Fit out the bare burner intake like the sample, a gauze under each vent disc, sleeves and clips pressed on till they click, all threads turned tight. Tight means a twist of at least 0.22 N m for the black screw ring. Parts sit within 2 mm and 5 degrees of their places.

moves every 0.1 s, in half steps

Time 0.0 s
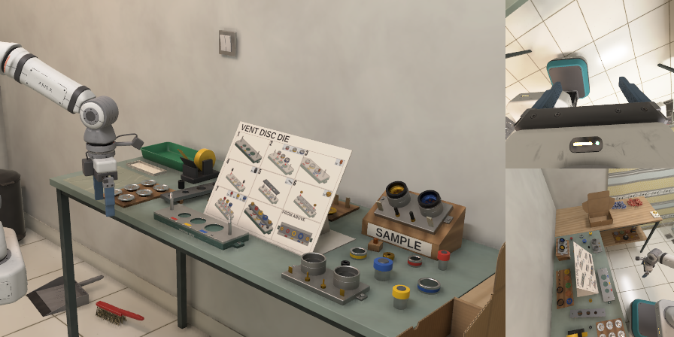C518 R411648625501600499542499409110e328559653

hold
R500496500
R500490500e500490500
R500480500e500478500
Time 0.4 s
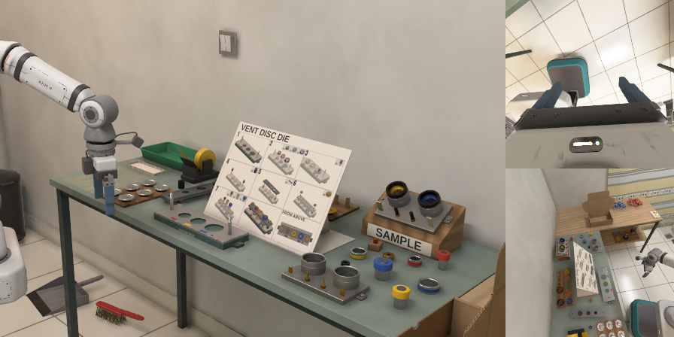C518 R411647625501600499542499409110e328559653

R500470500e500466500
R500460500e500460500
R500450500e498456501
R500444500e496456501
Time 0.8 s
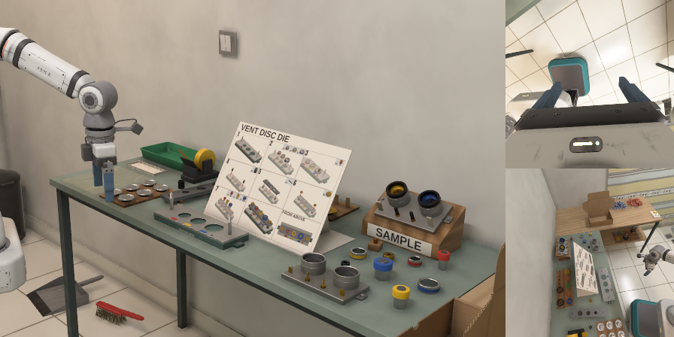C518 R411638625501600499542499409110e327551653

R500448500e498456501
R500456500e500456500
R500458500e500456500
R500458500e500456500
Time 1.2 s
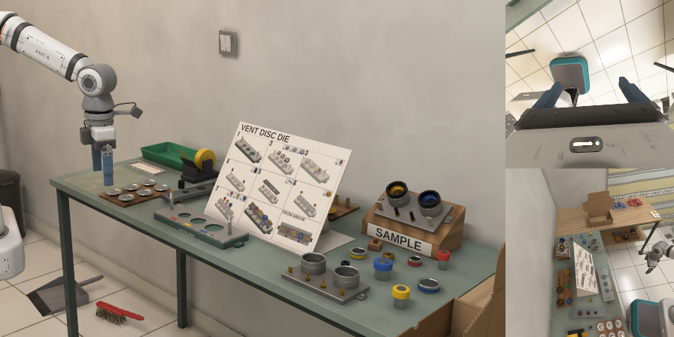C518 R411628625501600499542499409110e327542653

R500454500e500456500
R500458500e500456500
R500456500e500456500
R500458500e500456500
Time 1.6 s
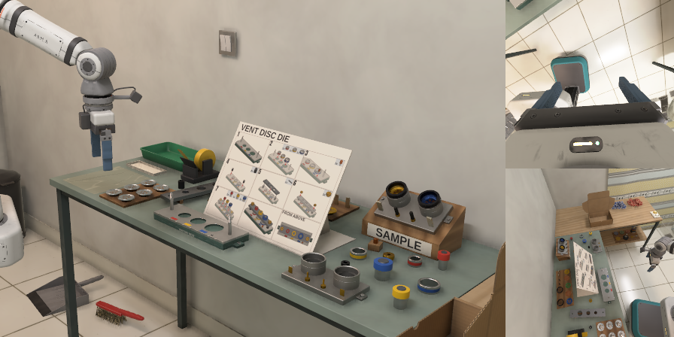C518 R411619625501600499542499409110e327533653

R500456500e500456500
R500456500e500456500
R500454500e500456500
R500456500e500456500
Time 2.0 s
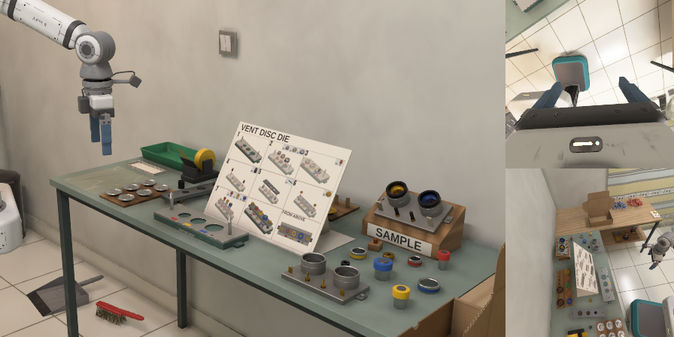C518 R411610625501600499542499409110e327524653

R500458500e500456500
R500458500e500456500
R500458500e500456500
R500456500e500456500
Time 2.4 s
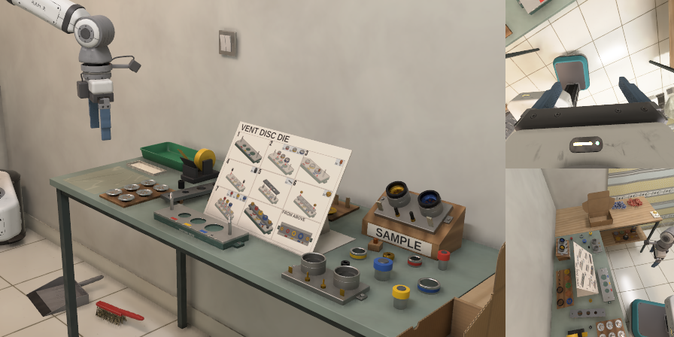C518 R411601625501600499542499409110e327514653

R500456500e500456500
R500456500e500456500
R500462500e502456499
R500470500e504458499
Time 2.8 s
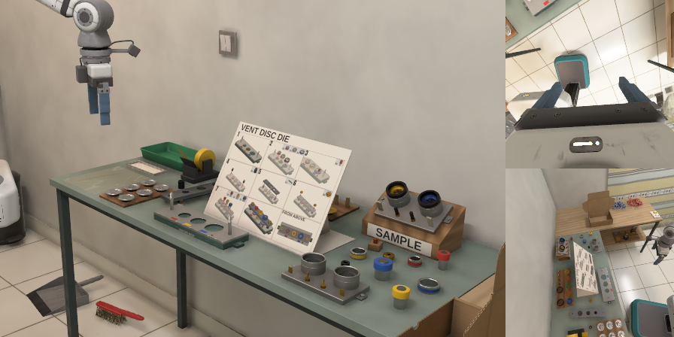C518 R411592625501600499542499409110e327505653

R500482500e504472499
R500492500
hold
hold
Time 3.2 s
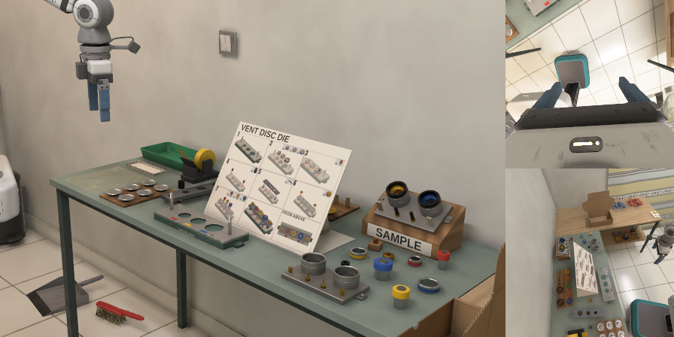C518 R411591625500600499542499409110e328502653

hold
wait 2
B501500494
B503500484
B506500470
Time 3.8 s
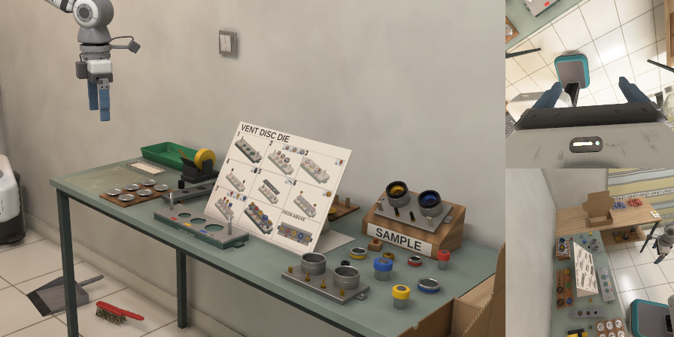C518 R411591624501600499541499409110e328502653

R502500499 B508500455
B510499440
R499500498 B512499426
R499500498 B514499413
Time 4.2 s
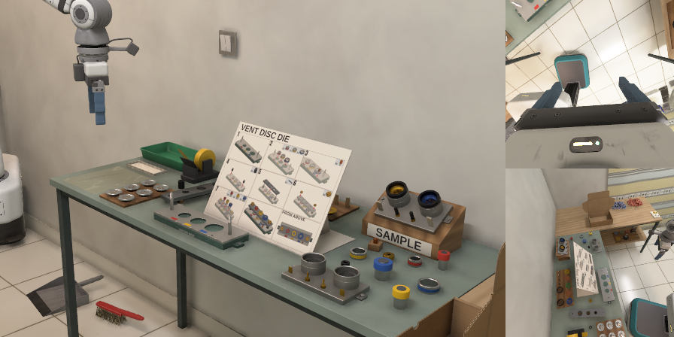C518 R411591614501600499531499405110e332502652

B516498403
B517498394
R499498498500502500500 B518497387
B518496385
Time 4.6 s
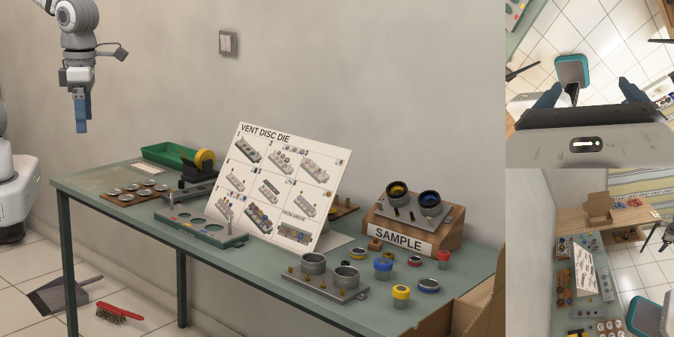C518 R408590595500600499511499401110e338502648

B516497385
B516496388
R497498503 B517492396
B515494408
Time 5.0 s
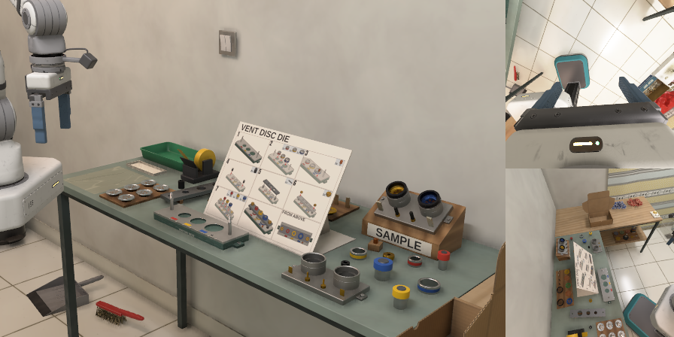C518 R397591573500600499485499401110e343502642

B512496416
B513492429
R505502493 B511491446
B506494461
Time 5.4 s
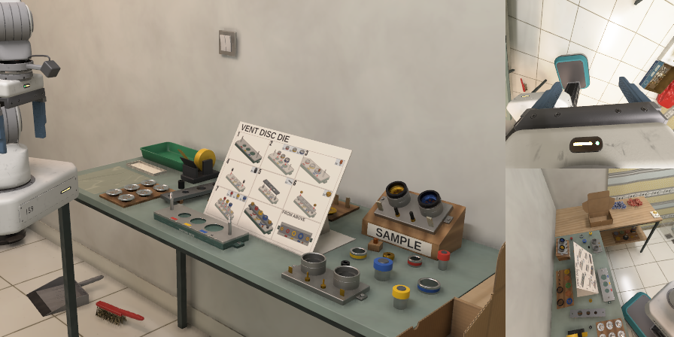C518 R386591558500600500466500406110e346502637

R497494513 B503493470
R500498503500498500500 B501491484
B499491492
R501500502 B500491502
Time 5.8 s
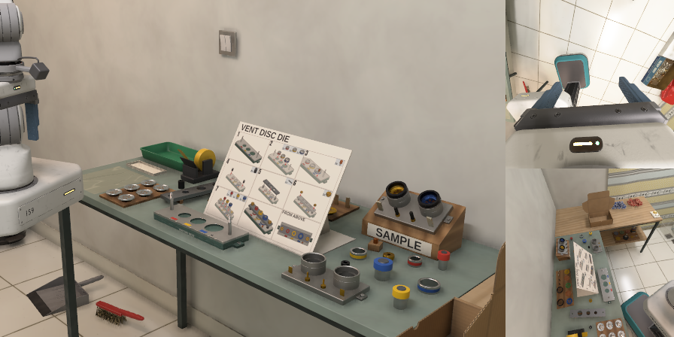C518 R384591556500600500462500407110e348502636

B504491514
B509491528
B513491544
R503500500 B516492564
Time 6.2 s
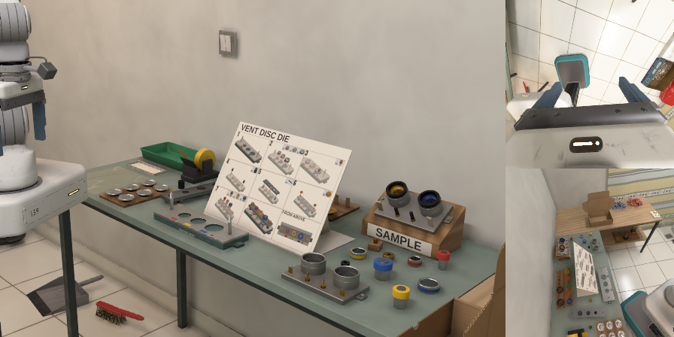C518 R389591555500600500463500407110e352502635

B520493581
R501500502 B524495597
B527496610
R504500502 B530497621
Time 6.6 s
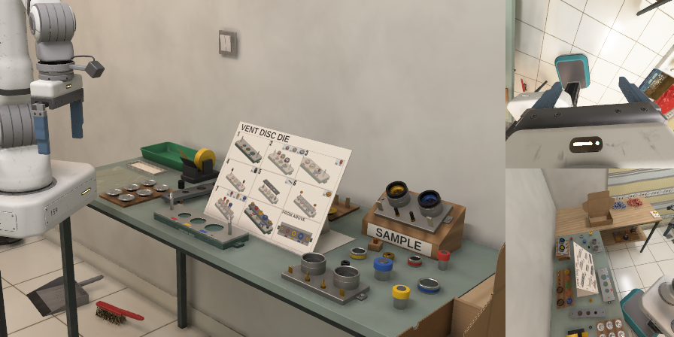C518 R410591560500600500475500403110e363502634

R500500500500498500500 B533500631
R501500502 B536503638
B537502640
B537503643
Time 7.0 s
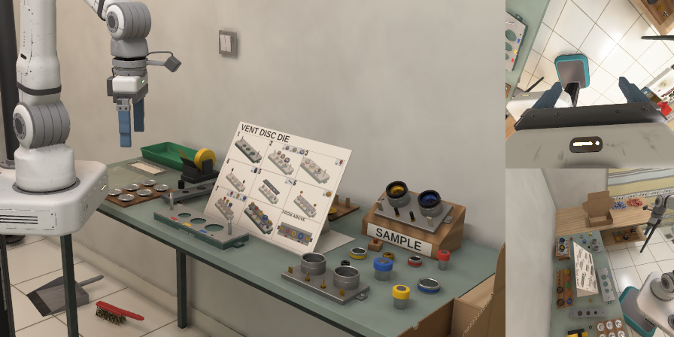C518 R443591576500600499499499400110e379502637

B541509639
B542510632
B537504621
B539509617
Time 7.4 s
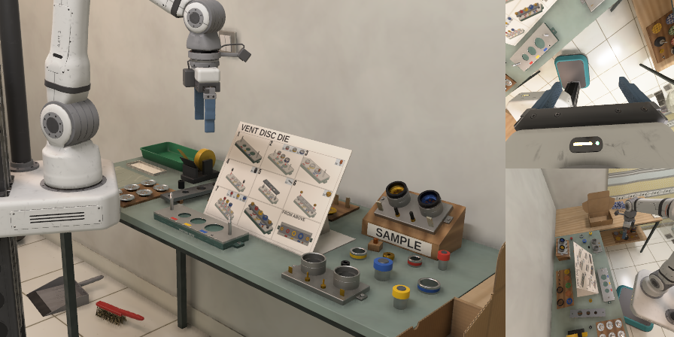C518 R475591606500600500530500404110e397502645

B541515596
R509500527497500500500 B536508580
B533506578
B533512562
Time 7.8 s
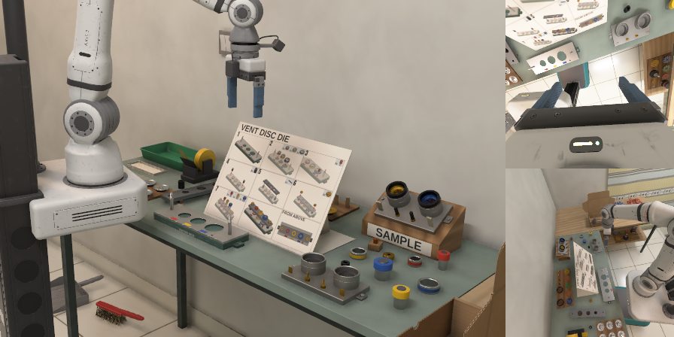C518 R497591638501600500553500415110e411502658

B528512552
B522508545
B519511534
R498500501500502500500 B515514525
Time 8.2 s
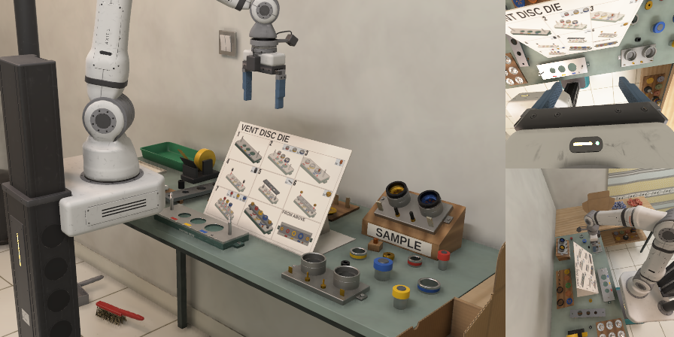C518 R507591663501600500566500425110e420502668

B510512521
B506513517
R501500492 B503514508
hold
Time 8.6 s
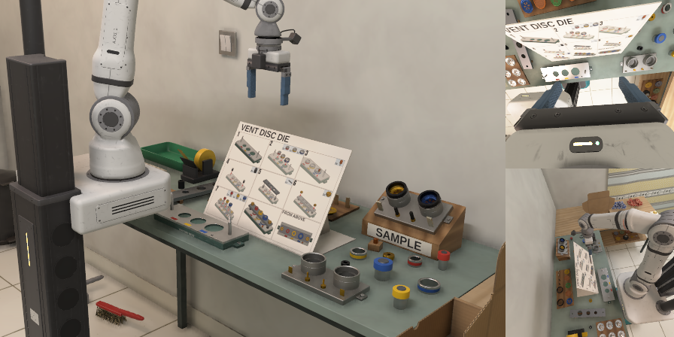C518 R510591670501600500568499427110e422502671

hold
hold
hold
hold
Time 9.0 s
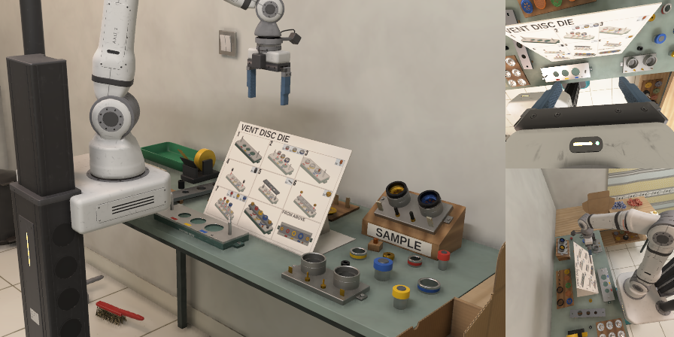C518 R510591670501600500568499427110e422502671

hold
hold
hold
hold
hold
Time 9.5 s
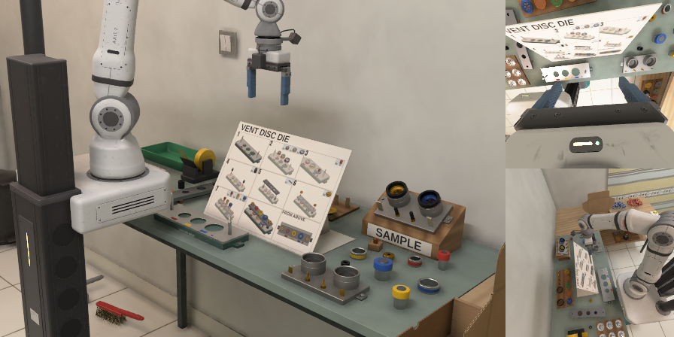C518 R510591670501600500568499427110e422502671

R507506518500494500460 B500500500
R516514539500488500460
R529524564500480500460
R535532582500474500460
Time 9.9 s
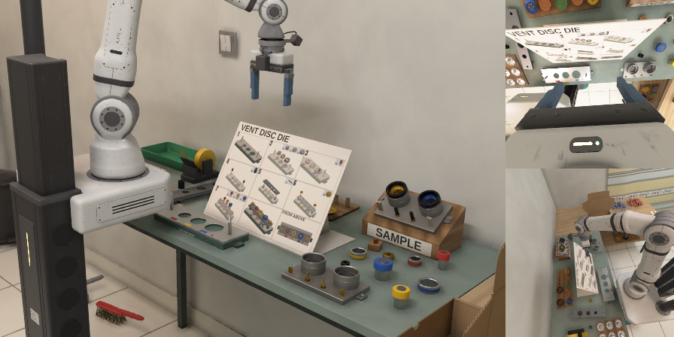C518 R513593678501600500574499432098e426502672

R540536594500470500462
R541538598500468500500
R539540600502468499500
R538542598503468500500
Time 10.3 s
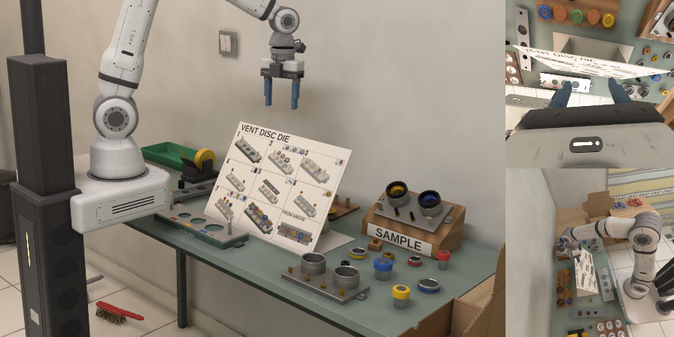C518 R521601697500600499587499450070e438505678

R538544598503468500500
R536548596500468500500
R530556594500470500500
R523564589502470499500
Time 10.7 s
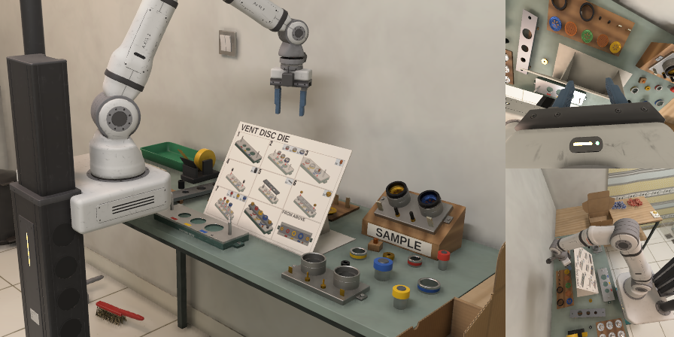C518 R528611717500600499596500471060e451511687

R513574580502468499500
R504582572502468499500
R495590568502468499500
R492594563503470500500
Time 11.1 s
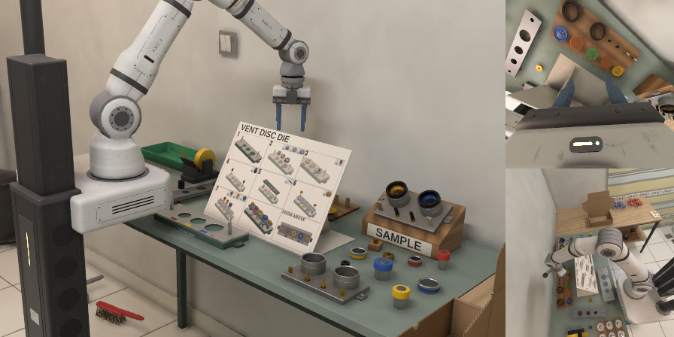C518 R530628733500600500600500494060e461519697

R488596558501470502500
R486596553500468500500
R479600545502468499500
R475602536502468499500
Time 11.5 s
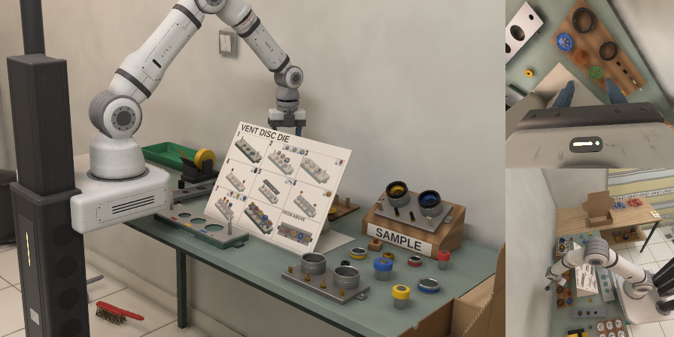C518 R527648745500600500599500516060e469528708

R471602521500470500500
R469598509500472500500
R474578500500476500500
R483554495502484499500
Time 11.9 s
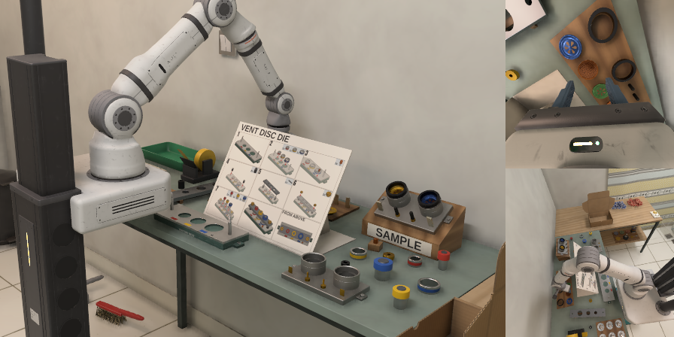C518 R521668748500600499593500536060e474537715

R492528496502492499500
hold
hold
hold
hold
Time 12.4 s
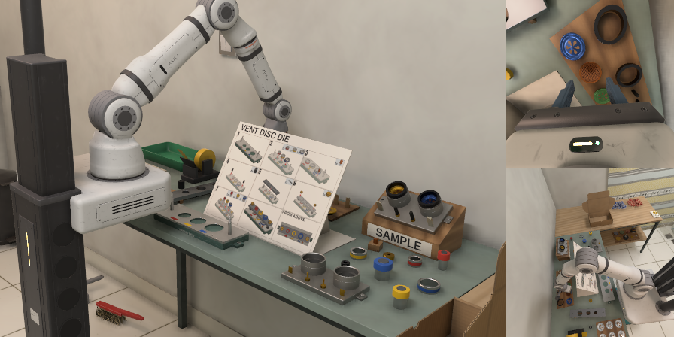C518 R520672747500600500592500539060e475539716

R500510503
R499524506
R499538508
R501544507
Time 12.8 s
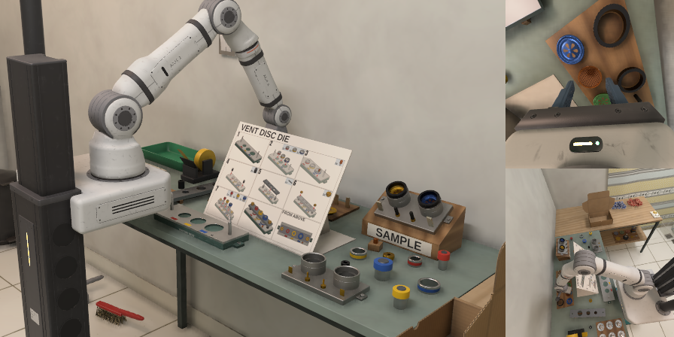C518 R520677749500600500592500539060e477542718

R498538504
R498526501
R500512500
R500504500
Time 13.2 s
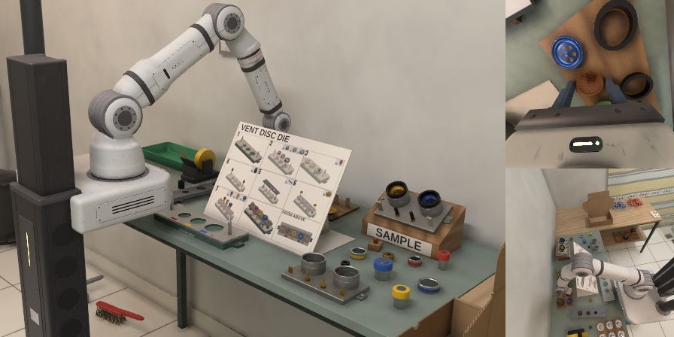C518 R520682749500600500592500539060e479546720

hold
R500500500500500500486
hold
hold
hold
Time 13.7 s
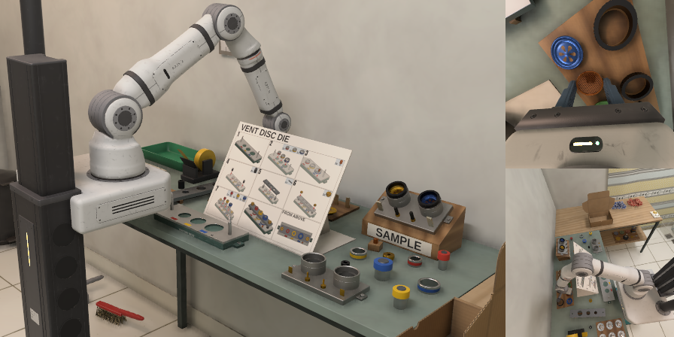C518 R520682749500600500592500539051e479546720

hold
hold
R500478500
R502454499
R511424488500508500500
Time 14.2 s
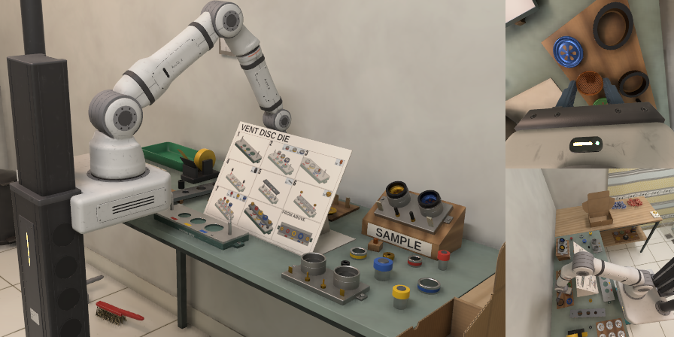C518 R520678749500600500592500539051e477543718

R523406474498516501500
R532396464498520501500
R536396458500520500500
R536396456500520500500
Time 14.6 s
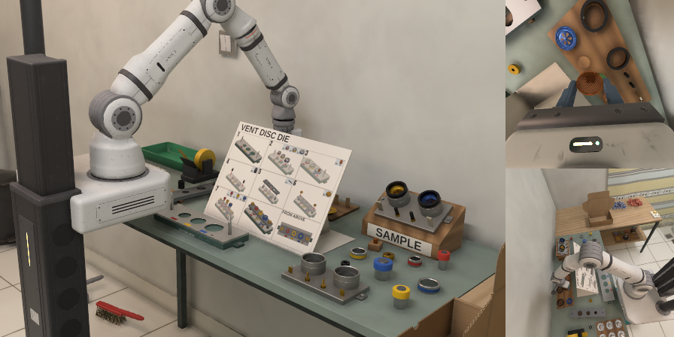C518 R526658742500600500596500527051e472532709

R536398453500520500500
R534400450500520500500
R534402447500520500500
R530402442498520501500
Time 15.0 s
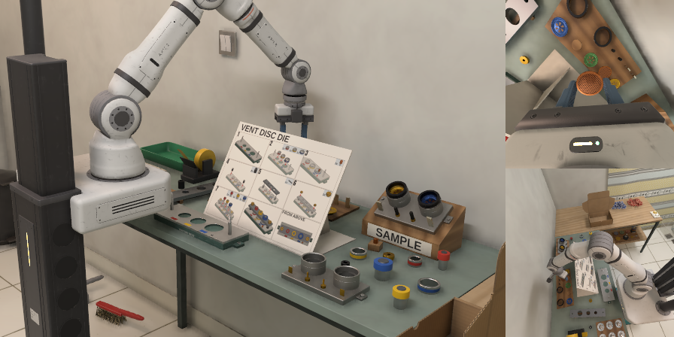C518 R533637732500600500599500513051e467523699

R530406435498522501500
R524414424500522500500
R518422417500520500500
R509434406500520500500
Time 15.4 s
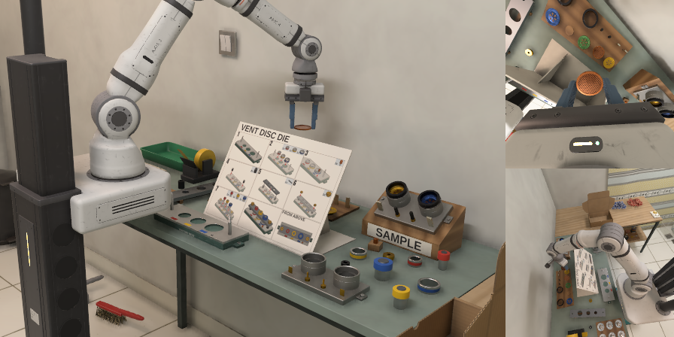C518 R538619717500600501600500498051e461517689

R503446398498520501500
R496464390498520501500
R493480385498520501500
R491498384499522498500
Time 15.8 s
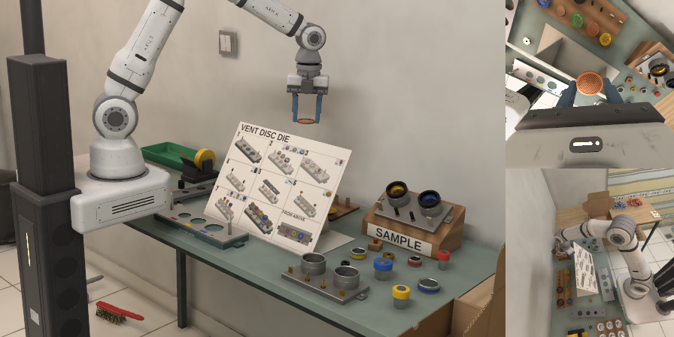C518 R538610694500600500599501483051e456512679

R491514384499522498500
R493532390498520501500
R497548394498520501500
R501562399498520501500
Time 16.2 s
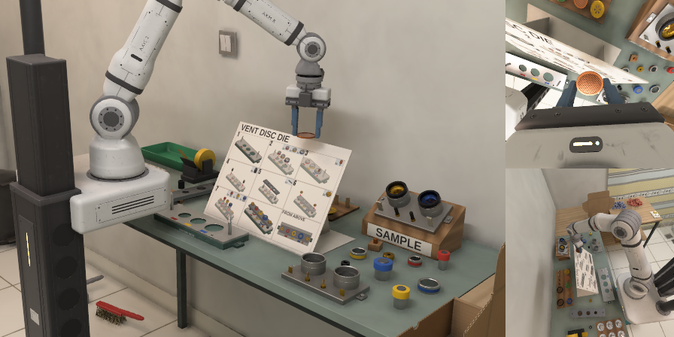C518 R536616671499600500595501469051e456512671

R502566403499520498500
R502570406499520498500
R501572409499522498500
R501576409500522500500
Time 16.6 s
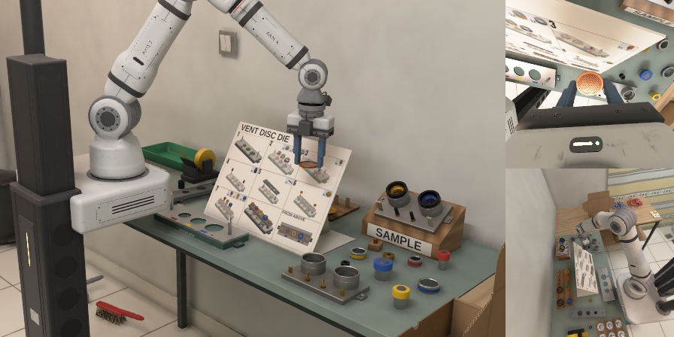C518 R537631652500600500589500455051e464517663

R503576411500520500500
R503578411498520501500
R502578413497520500500
R501580415499522498500
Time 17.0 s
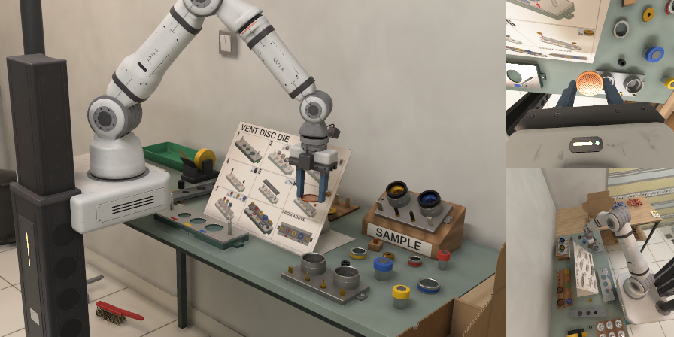C518 R537647633499600500582501442051e473525652

R502580416499522498500
R503578421500520500500
R502576429500518500500
R501560453499512498500
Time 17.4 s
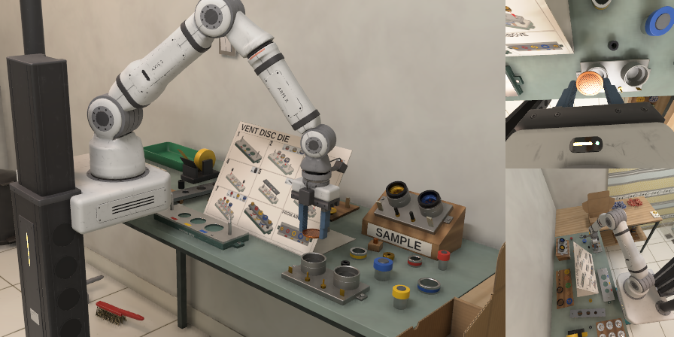C518 R538663617499600501572501431051e481537641

R501544476499506498500
R501522494
hold
hold
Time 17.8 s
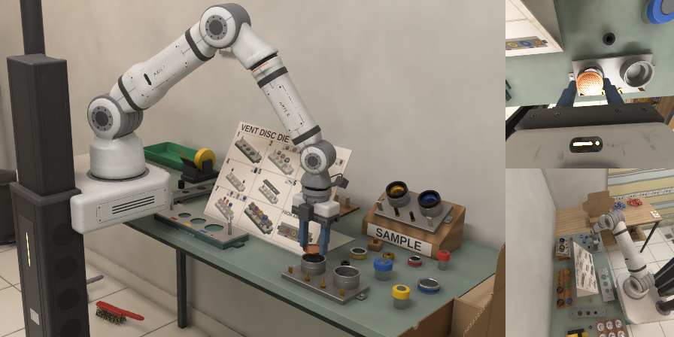C518 R538670614500600500570500429051e483541638

hold
hold
R500510497
R501518494
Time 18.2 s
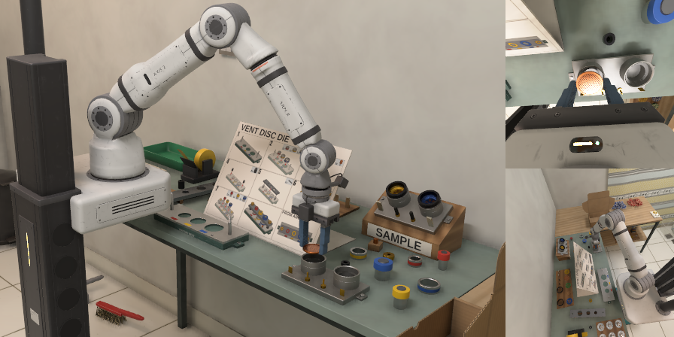C518 R538670614500600500570500429051e483541638

R503524495
R503520497
R500512500
hold
